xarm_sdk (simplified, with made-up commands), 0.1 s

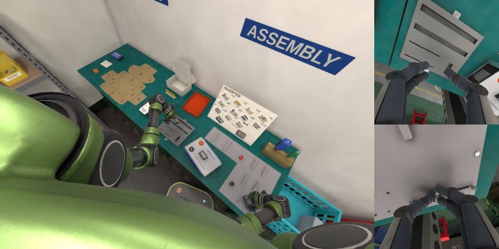R 208 -338 21, -28 3 -96, -48 -87 11, 2, tips 0 -10 145, 12 10 146, -12 8 146. L 517 306 149, 0 -1 -100, 5 -100 1, 30, tips 0 24 146, 12 -23 146, -12 -23 146. Base. Camera 94 24 1015, 45 18 -87, 36 -93 0
right.set_servo_cartesian([207.6, -337.6, 21.4, 173.5, 14.9, -30.3])
right.set_gripper_position(15)
right.move_thumb(0.0, -10.3, 145.1)
right.move_index(11.5, 10.2, 146.5)
right.move_middle(-11.5, 7.9, 146.2)
left.set_servo_cartesian([516.7, 306.4, 149.0, 179.6, 0.2, 3.1])
left.set_gripper_position(203)
left.move_thumb(0.0, 24.5, 145.9)
left.move_index(11.5, -22.8, 146.5)
left.move_middle(-11.5, -22.7, 146.4)
base.move(0.0, 0.0, 0.0)

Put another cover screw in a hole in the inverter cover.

right.set_servo_cartesian([207.7, -337.7, 21.4, 173.5, 14.9, -30.3])
right.set_gripper_position(2)
right.move_thumb(0.0, -9.0, 144.7)
right.move_index(11.5, 8.3, 145.7)
right.move_middle(-11.5, 8.2, 146.2)
left.set_gripper_position(205)
left.move_thumb(0.0, 24.8, 145.4)
left.move_index(11.5, -23.2, 146.6)
left.move_middle(-11.5, -23.1, 146.5)
